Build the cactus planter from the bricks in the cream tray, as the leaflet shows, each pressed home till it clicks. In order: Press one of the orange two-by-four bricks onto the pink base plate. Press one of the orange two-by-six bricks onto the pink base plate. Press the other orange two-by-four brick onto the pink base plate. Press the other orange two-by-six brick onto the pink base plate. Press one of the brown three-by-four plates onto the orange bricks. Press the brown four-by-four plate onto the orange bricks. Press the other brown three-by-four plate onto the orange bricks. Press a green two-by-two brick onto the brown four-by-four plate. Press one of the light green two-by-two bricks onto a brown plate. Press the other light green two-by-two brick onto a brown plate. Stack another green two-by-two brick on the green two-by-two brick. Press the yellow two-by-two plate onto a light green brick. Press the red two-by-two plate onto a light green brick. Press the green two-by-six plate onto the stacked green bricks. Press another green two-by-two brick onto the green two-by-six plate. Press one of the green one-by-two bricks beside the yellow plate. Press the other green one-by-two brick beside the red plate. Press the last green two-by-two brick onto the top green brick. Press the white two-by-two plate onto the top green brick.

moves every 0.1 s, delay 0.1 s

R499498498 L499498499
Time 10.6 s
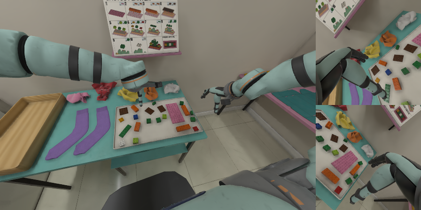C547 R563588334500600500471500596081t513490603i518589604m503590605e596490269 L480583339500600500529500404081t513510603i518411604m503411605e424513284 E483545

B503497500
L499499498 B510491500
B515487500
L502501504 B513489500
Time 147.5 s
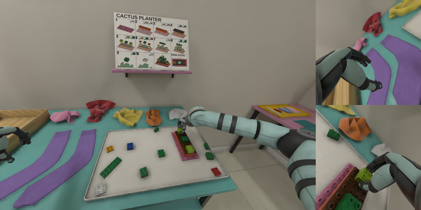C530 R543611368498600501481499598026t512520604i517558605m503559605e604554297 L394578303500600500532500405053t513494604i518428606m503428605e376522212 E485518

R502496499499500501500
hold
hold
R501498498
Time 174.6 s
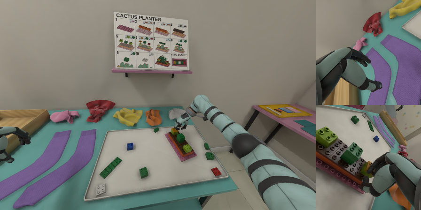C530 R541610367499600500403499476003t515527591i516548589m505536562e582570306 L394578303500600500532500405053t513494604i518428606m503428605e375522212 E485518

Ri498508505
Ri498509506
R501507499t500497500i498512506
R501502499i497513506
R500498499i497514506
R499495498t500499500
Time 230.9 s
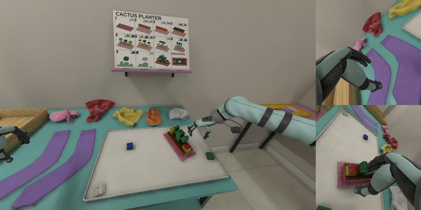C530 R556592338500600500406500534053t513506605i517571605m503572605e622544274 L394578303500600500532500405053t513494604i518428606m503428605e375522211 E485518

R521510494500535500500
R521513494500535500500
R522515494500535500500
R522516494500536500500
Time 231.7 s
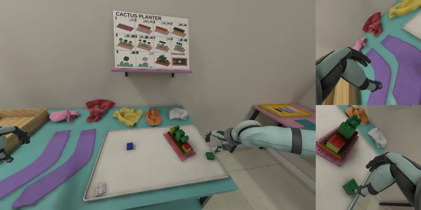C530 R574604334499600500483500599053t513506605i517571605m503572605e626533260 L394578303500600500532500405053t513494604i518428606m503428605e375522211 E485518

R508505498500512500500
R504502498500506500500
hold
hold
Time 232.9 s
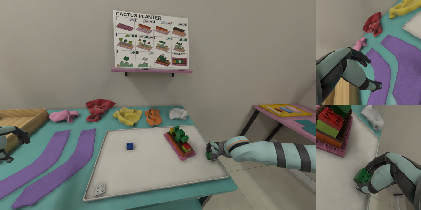C530 R575618332500600500505500600037t513514605i517563605m503564605e626542265 L394578303500600500532500405053t513494604i518428606m503428605e375522211 E485518

Rt500504500i500495500m500495500
Rt500504500i500495500m500495500
R500498499t500505500i500495500m500495500
Rt500504499i500498499m500499499
Rt501514497i500492498m500497499
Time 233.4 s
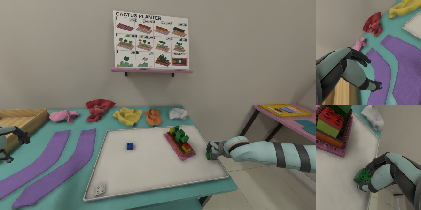C530 R575618332500600500505500600029t513517605i517558606m503558606e627542265 L394578303500600500532500405053t513494604i518428606m503428605e375522211 E485518

R500497499t502523493i500487496m500494497
R500494499t502525492i500485495m500492497
R500490499i500484495m500491497
R499485499
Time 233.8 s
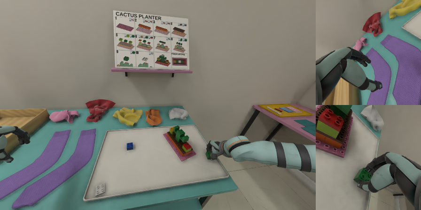C530 R575618332500600500505500600026t513519604i518558605m503558605e627541265 L394578303500600500532500405053t513494604i518428606m503428605e375522211 E485518

R495475502500498500500i499484495
R488466505500495500500
R475460512500490500500
R462459519500486500500e491512524
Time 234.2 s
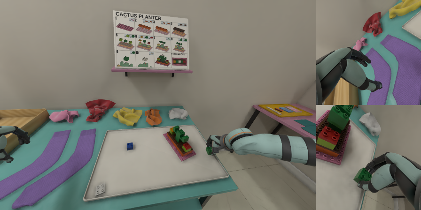C530 R573608333500600500502500600026t513519604i518558605m503558605e626538264 L394578303500600500532500405053t513494604i518428606m503428605e375522211 E485518

R453462524500482500500e486518534
R449466525500480500500e479519541
R449476524500481500500e474523542
R454487522501483500500e472521538
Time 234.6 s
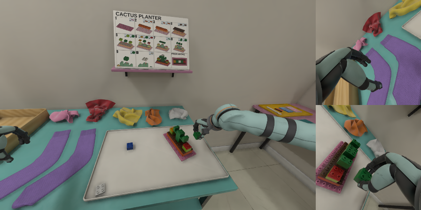C530 R553591343501600499476501597026t513519604i518558605m503558605e620544277 L394578303500600500532500405053t513494604i518428606m503428605e375522211 E485518

R466499516501487501500
R479506510501492501500
R490504504
R498501500
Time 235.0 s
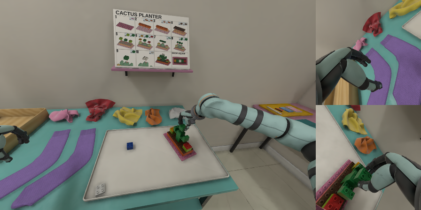C530 R538590350501600500457501590026t513519604i518558605m503558605e611550289 L394577302500600500532500405053t513494604i518428606m503428605e376522210 E485518

hold
hold
R502503499500499500500
R503506498
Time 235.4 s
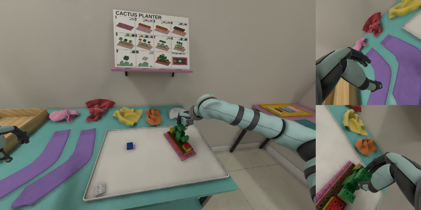C530 R537590351500600500457500590026t513519604i518558605m503558605e610551290 L394577302500600500532500405053t513494604i518428606m503428605e375522211 E485518

R502505498
R501503499
R501502499
hold
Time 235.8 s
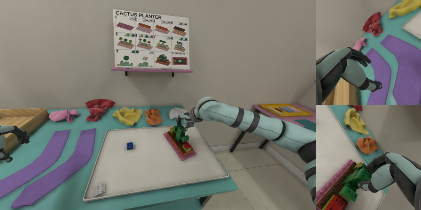C530 R538593351500600500456500590026t513519604i518558605m503558605e611552289 L394577302500600500532500405053t513494604i518428606m503428605e375522211 E485518

hold
R501500500
R500500500
R499500499
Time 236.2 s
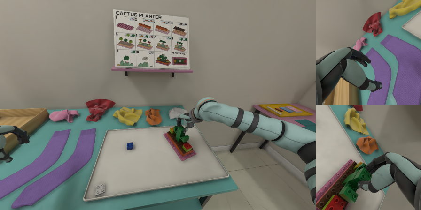C530 R538593351500600500456500590026t513519604i518558605m503558605e611552289 L394577302500600500532500405053t513494604i518428606m503428605e376522211 E485518

R500500498
R501500497
R501502498
R501504499
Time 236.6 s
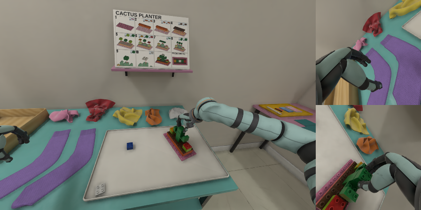C530 R538593351500600500456500590026t513520604i518558605m503558605e611552289 L394577302500600500532500405053t513494604i518428606m503428605e376521211 E485518

R501506499500499500500
R501508499
R501507499
hold
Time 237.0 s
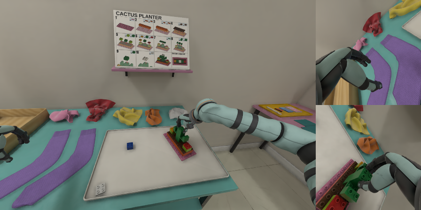C530 R538595351500600501455499589026t513519604i518558605m503558605e611553290 L394577302500600500532500405053t513494604i518428606m503428605e376522211 E485518

hold
R500502499t501512497i500492498m501495499
R500498499t500501500i500500501m500499500
R500495499t500499500i500501500m500501500
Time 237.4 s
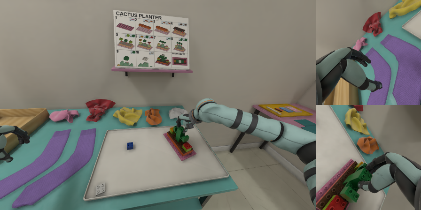C530 R538594351500600500455500589027t513519604i518558605m503558605e611553290 L394577303500600500532500405053t513494604i518428606m503428605e376522211 E485518

R500492499t500499500i500502500m500502500
R500486498t500499500i500502500m500502500
R500481498t500498500i500503500m500503500
R500484499t500495500i500505500m500506500
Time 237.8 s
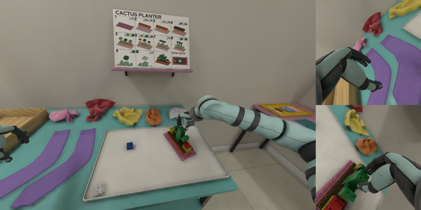C530 R538590351500600500455500589031t513517604i518560605m503560605e611552289 L394577302500600500532500405053t513494604i518428606m503428605e375522210 E485518

R500489499t500496500i500505500
R501494499
hold
hold
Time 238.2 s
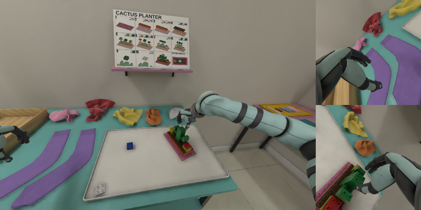C530 R538587351500600500455500589040t513513604i518565605m503566605e611550289 L394577302500600500532500405053t513494604i518428606m503428605e376521210 E485518

hold
Ri500502500
Rt500495501i499507501m500492497
Rt500486501i497516501m501478483
Rt500480499i496519499m502473467
Rt500482498i496516497m502480463
